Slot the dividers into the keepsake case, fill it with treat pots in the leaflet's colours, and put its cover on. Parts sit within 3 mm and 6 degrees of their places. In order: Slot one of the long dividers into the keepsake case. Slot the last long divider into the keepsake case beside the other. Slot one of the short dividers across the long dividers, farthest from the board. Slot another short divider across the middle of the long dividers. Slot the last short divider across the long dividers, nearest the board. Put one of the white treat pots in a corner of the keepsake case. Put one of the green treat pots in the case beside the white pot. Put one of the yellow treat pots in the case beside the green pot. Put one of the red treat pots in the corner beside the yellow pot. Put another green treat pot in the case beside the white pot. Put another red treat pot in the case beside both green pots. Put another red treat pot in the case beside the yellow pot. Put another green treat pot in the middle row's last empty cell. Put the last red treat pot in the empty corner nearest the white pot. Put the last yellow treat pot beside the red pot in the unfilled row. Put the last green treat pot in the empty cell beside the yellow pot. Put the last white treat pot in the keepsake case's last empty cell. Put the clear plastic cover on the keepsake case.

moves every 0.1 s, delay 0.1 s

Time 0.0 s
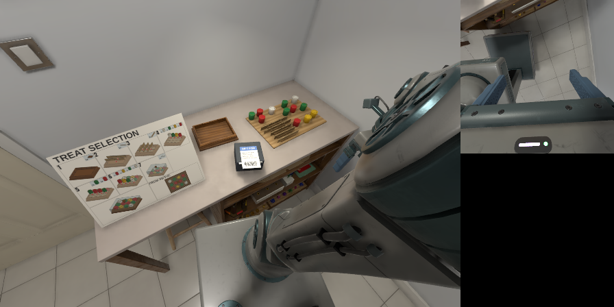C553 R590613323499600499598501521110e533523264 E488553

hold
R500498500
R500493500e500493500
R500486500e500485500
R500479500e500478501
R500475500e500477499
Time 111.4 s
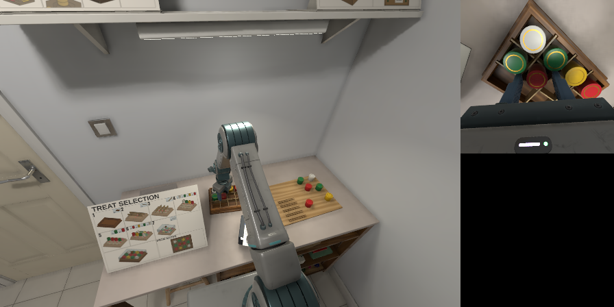C540 R490708405500600500560500580050e505577356 E486540

hold
R500496500
R500489500
R504482499
R511477499
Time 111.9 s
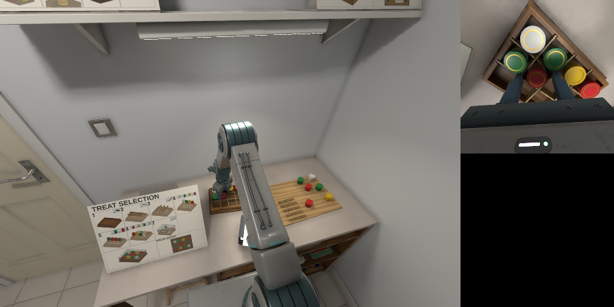C540 R491705405500600500560501580050e506574355 E486540

R524480498
R539485497
R551493496
R556497496
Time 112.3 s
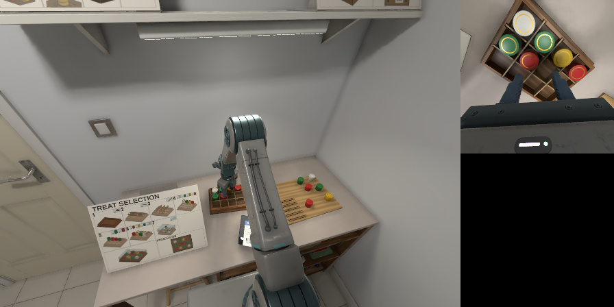C540 R499698404500600500560500580050e512569353 E486540

R557499496
R557499495
R558499495
R557499495
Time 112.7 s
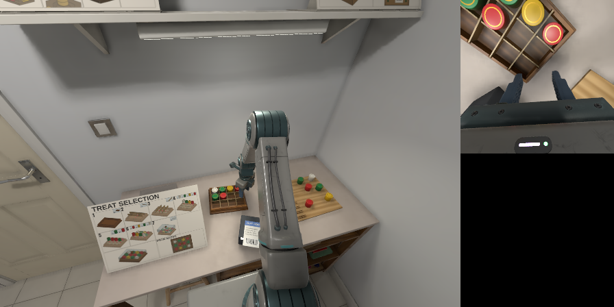C540 R522698402499600500560501580050e526566353 E486540

R557499495
R557500495
R557500495500500499500
R557500496
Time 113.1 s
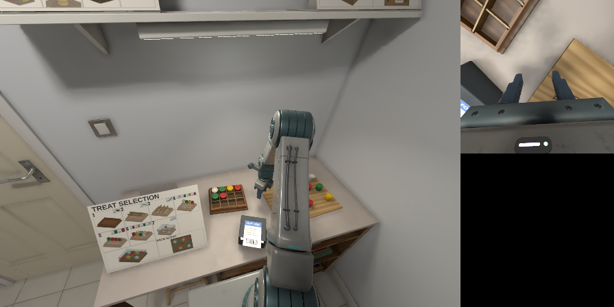C540 R545697400499600500560501580050e542566351 E486540

R557499496
R558499495
R558500495
R557500495
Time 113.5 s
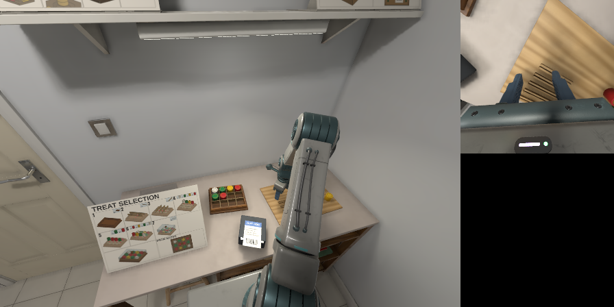C540 R568697398500600500559500580050e556567348 E486540

R556500496
R556499496e528510492
R552501495
R546503496
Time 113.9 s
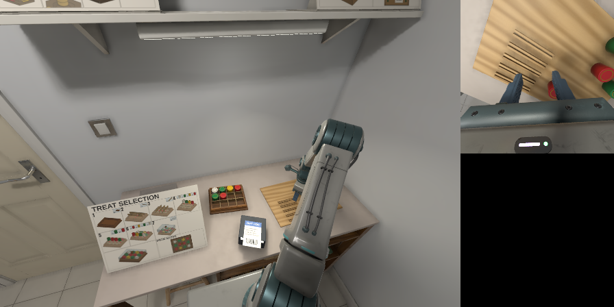C540 R591697397500600500559500580050e569571345 E486540

R534506497
R522508498
R510507499
R504503500
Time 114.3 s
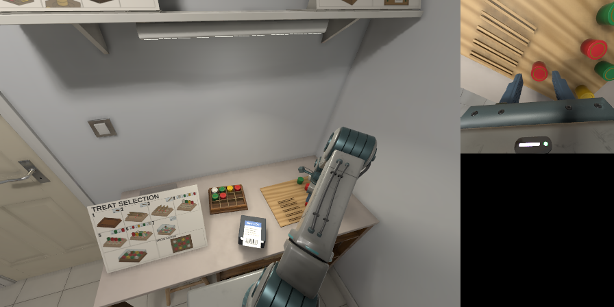C540 R606699395500600500559501580050e577576343 E486540

hold
hold
hold
R501505499
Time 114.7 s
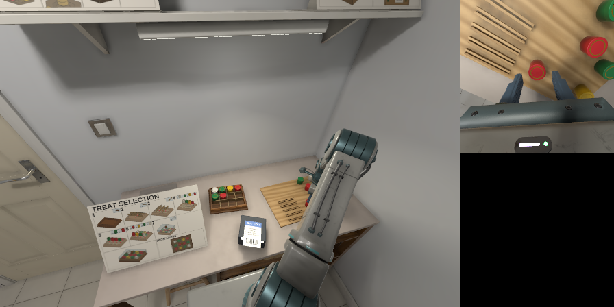C540 R607700395500600500560500580050e578577343 E486540

R502510498
R502516498
R501518500
R500516500
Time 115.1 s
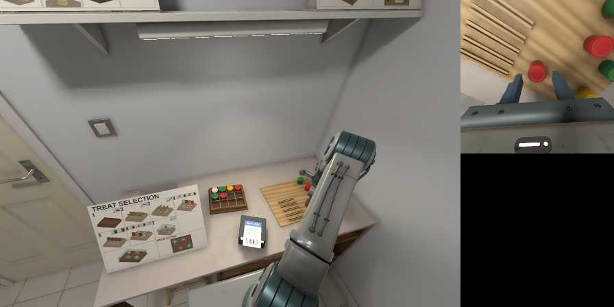C540 R607704395500600500560500580050e579579344 E486540

R500512500
hold
R500502500
hold
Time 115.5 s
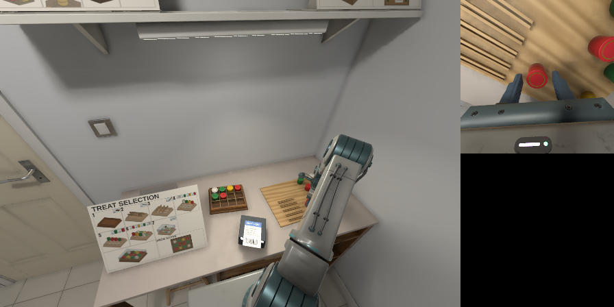C540 R607708395500600500560500580050e580582345 E486540

hold
R500500500500500500460
R500500500500500500460
R500500500500500500460
R500500500500500500490
R500496500500500500490
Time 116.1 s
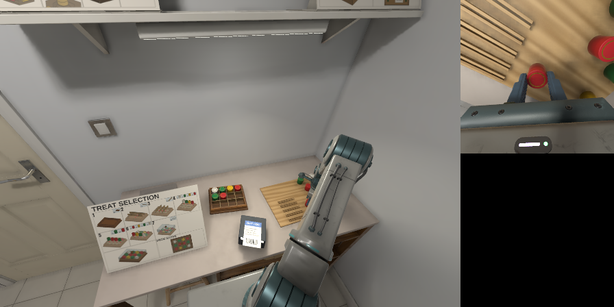C540 R607708395500600500560500580034e580583345 E486540

R500488500500500500490
R498477500
R496468500
R486468501
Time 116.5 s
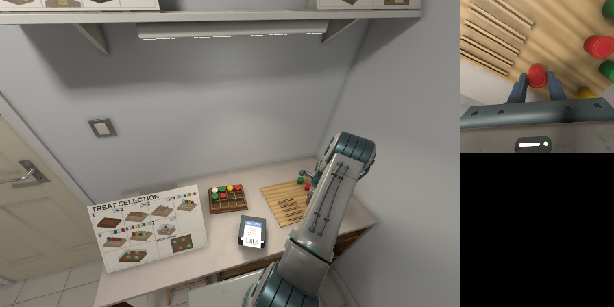C540 R607702395500600500560500580034e579579344 E486540

R471474503
R455484505
R446492506
R442498506
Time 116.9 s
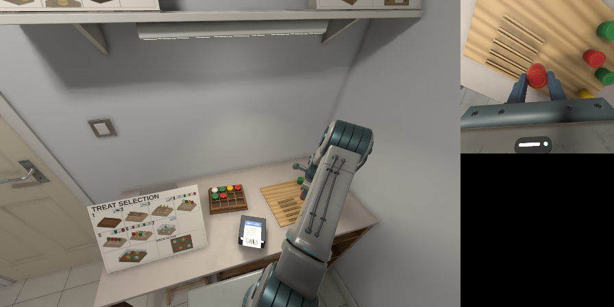C540 R594693396500600500560500580034e571570343 E486540

R440500507
R439500507
R439500507
R440500506
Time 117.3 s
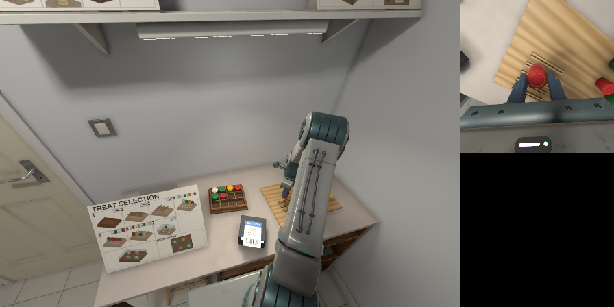C540 R570693399500600500560500580034e558565346 E486540

R440500506500500501500
R440500507
R440500507
R440500507
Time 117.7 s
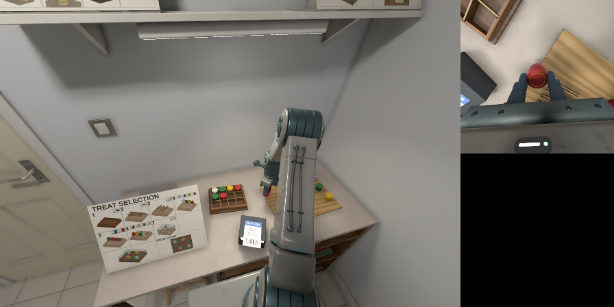C540 R546693402500600500560500580034e544564349 E486540

R440500506
R440500506
R440500506
R444501506
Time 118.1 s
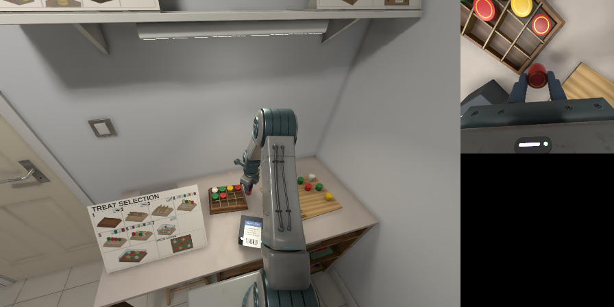C540 R519693404500600500560500580034e525565352 E486540

R451503505
R463506504
R476507503
R488507502
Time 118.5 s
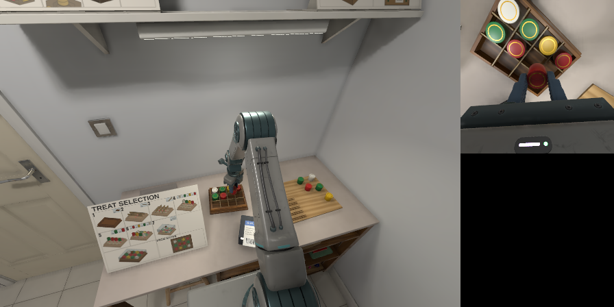C540 R504695406500600500560500580034e517567352 E486540

R495504501
R499501500
hold
hold
R501507500
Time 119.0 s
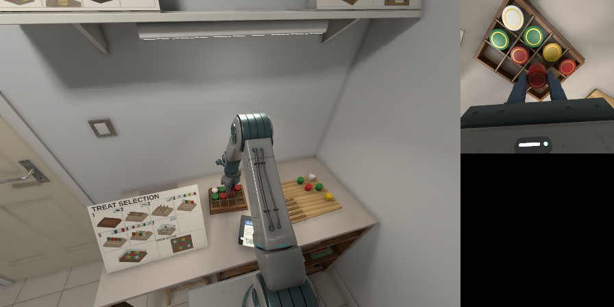C540 R501696406500600500560500580034e515569353 E486540

R501515500
R501522500
R500522500
R500519499
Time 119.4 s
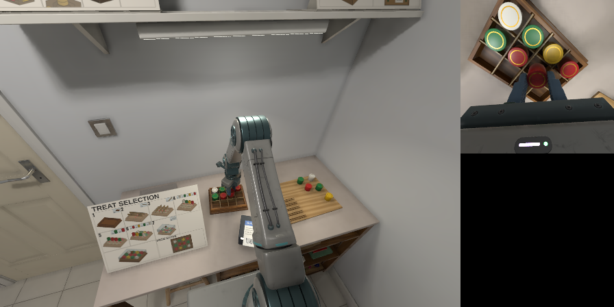C540 R502701406500600500560501580034e514572355 E486540

R500515500500500500500
R500509500
hold
hold
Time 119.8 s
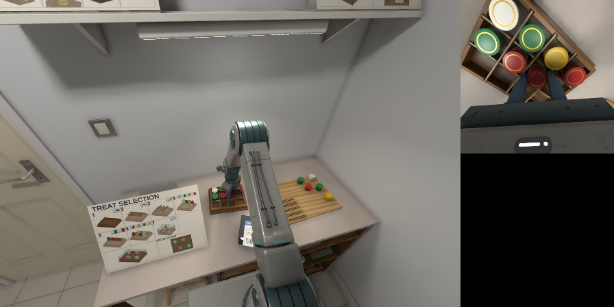C540 R502707406500600499560501580034e514577358 E486540

R500501500500500500516
hold
hold
hold
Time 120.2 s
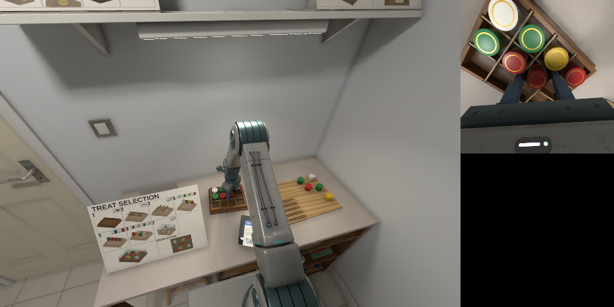C540 R502708406500600499560501580050e514577358 E486540

R500496500
R500488500
R504481501
R512477503e505484492
R526480507e514488495
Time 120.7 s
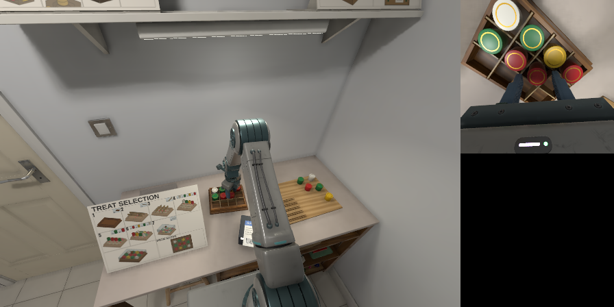C540 R502704406500600499560501580050e514574357 E486540

R541486512
R552493515
R556497516
R557499515
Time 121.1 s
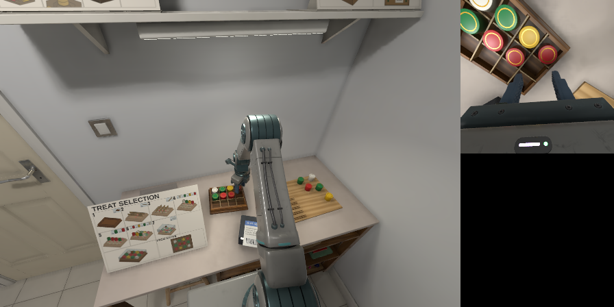C540 R516698411500600499560501580050e523571356 E486540

R557500516
R557500516
R557500516
R557499516
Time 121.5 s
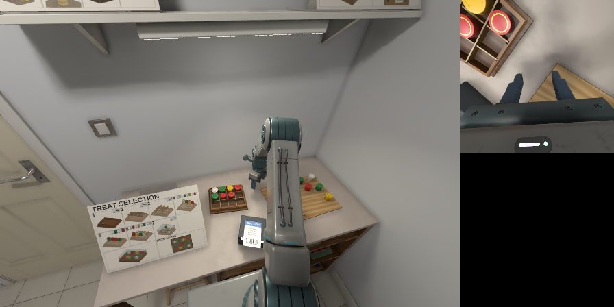C540 R539698417499600499560501580050e537574358 E486540

R557499516
R557499516501500499500
R557500516
R557500516
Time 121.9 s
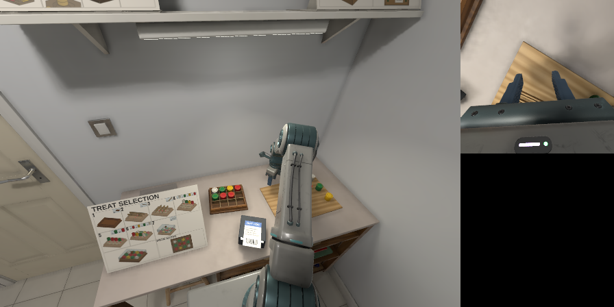C540 R565697424500600500560500580050e554583358 E486540

R557500516
R557500516
R556500516
R553501516
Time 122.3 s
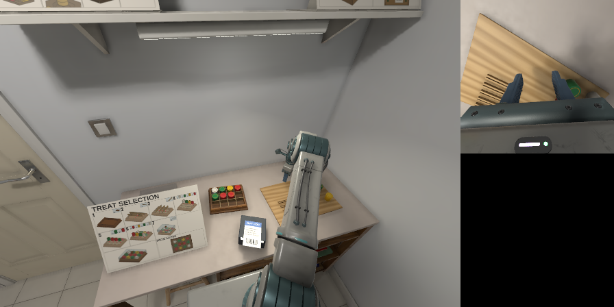C540 R585697430500600500560500580050e562591359 E486540

R547503514
R535505510
R522507507
R511507504
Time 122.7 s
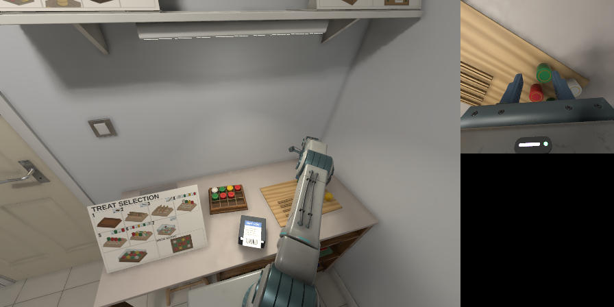C540 R604698435500600500560501580050e571609360 E486540

hold
hold
hold
R500500500
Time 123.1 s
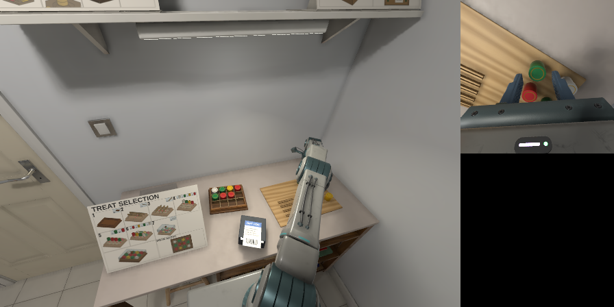C540 R607700436500600500560500580050e572614360 E486540

hold
R502504498
R503509497
R503516497
R502518499
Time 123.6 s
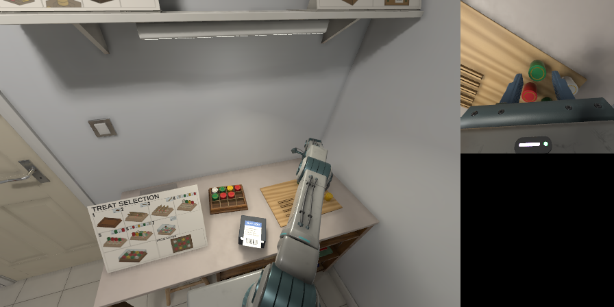C540 R608701435500600500560500580050e572615360 E486540

R501516500
R500511500
R500506500
hold
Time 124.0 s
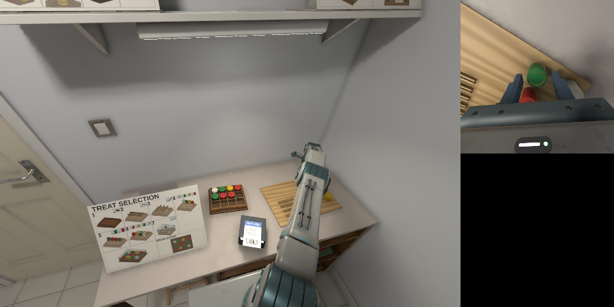C540 R608708435500600500560500580050e572621360 E486540

hold
hold
R499500500500500500460
R499500500500500500460
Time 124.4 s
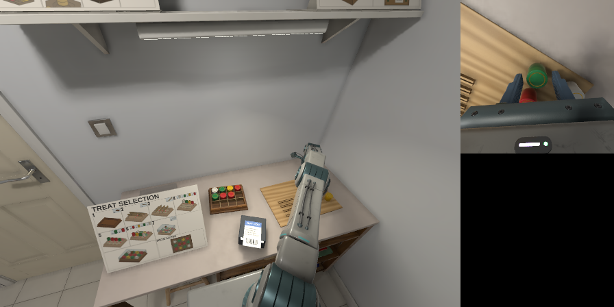C540 R608708435500600500560500580050e572621360 E486540

R500500500500500500465
hold
R500498500
R500492500
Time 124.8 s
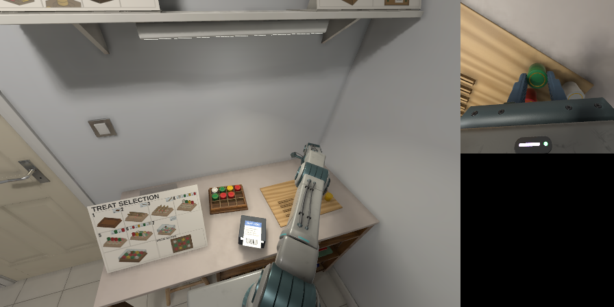C540 R608708435500600500560500580034e572621360 E486540

R500484500
R499474499
R495468498
R483470495
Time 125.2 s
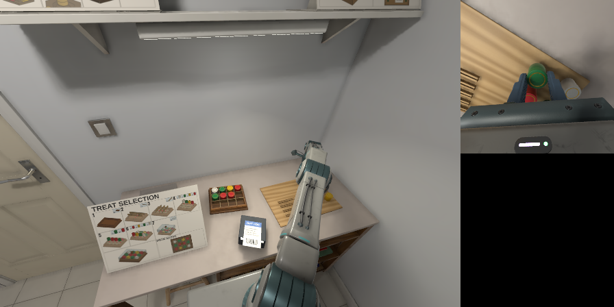C540 R608703435500600500560500580034e572616360 E486540

R469477491
R456487487
R448493485
R445498484
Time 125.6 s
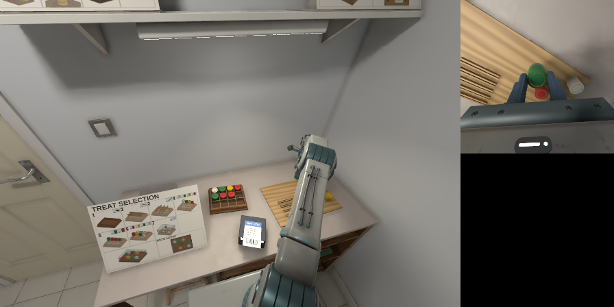C540 R597693432500600500560499580034e568596358 E486540

R444499484
R445500484
R444500484
R445500484
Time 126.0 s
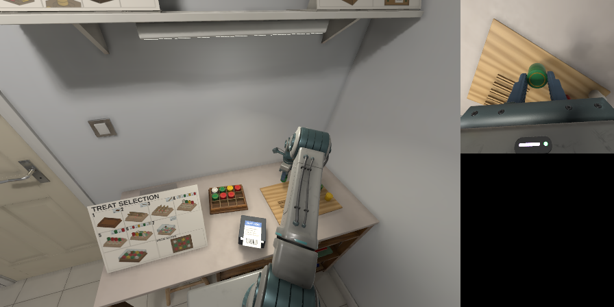C540 R575693426500600500560499580034e557582357 E486540

R444500484
R445500484
R444500484
R445500484
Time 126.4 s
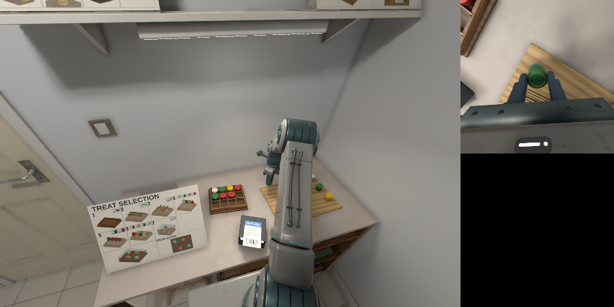C540 R553693419500600500560500580034e545574356 E486540

R445500484
R445500484e465490496
R446501484e465492496
R452503486500500501500e470495497
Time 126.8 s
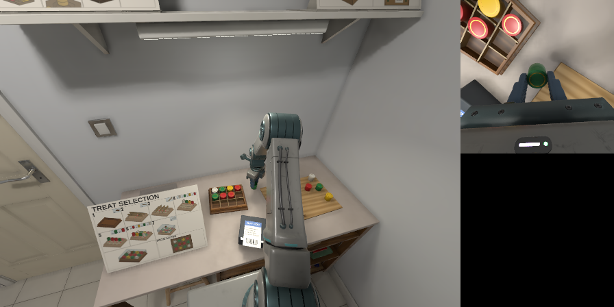C540 R530693413500600500560500580034e532569354 E486540

R461504489e476498498
R474506493e484502500
R485508495e491503501
R494506497e496503502
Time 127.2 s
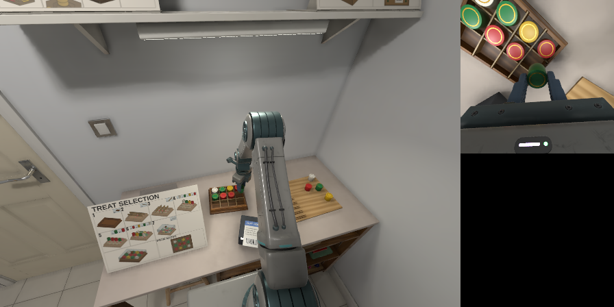C540 R514695408500600500560500580034e522568354 E486540

R498502500e499501501
hold
hold
hold
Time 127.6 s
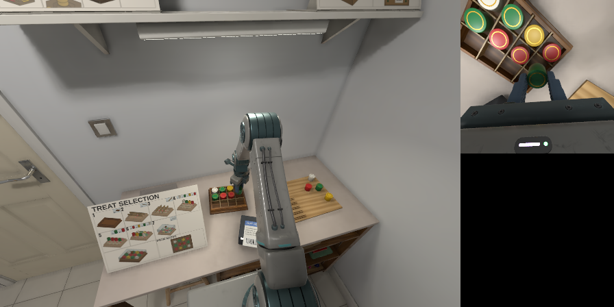C540 R513697408500600500560500580034e521569354 E486540

R500507500
R499515501499500500500
R499521501
R500522500
R500519499
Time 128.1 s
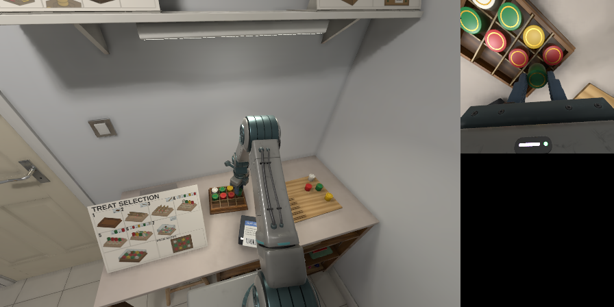C540 R512701408500600499560501580034e520572356 E486540

R501515500
R500509500
hold
hold
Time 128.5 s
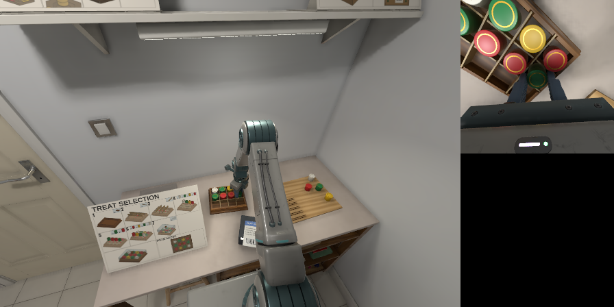C540 R512708408500600499560501580034e520577359 E486540

R500501500500500500516
hold
hold
hold
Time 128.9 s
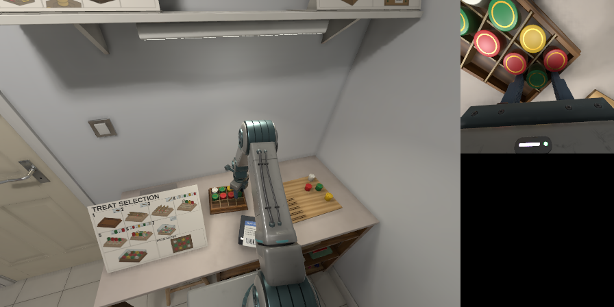C540 R512708408500600499560501580050e520577359 E486540

R500496499
R500489500
R504482501
R510477502
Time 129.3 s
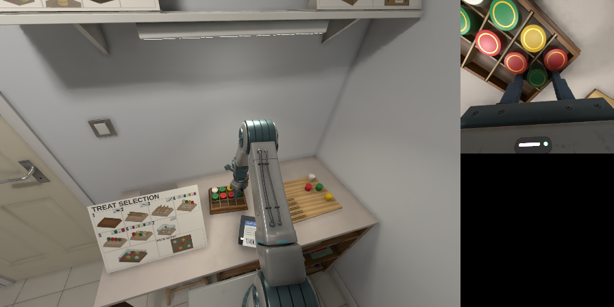C540 R512706408500600499560501580050e520576358 E486540

R523480503
R538485506
R550493507
R555496508
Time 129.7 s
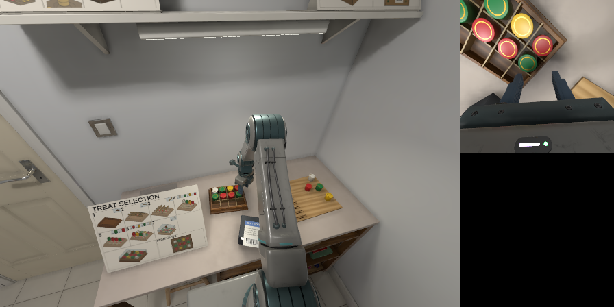C540 R521699409500600499560501580050e526571356 E486540

R555499508
R556499508
R557500509500500499500
R557500508
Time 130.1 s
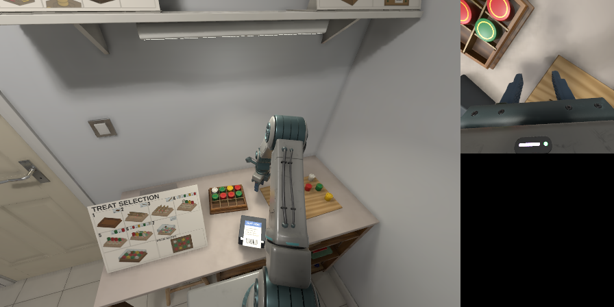C540 R546697413499600499560501580050e543573356 E486540

R556500508
R556499508
R556500508
R556499508
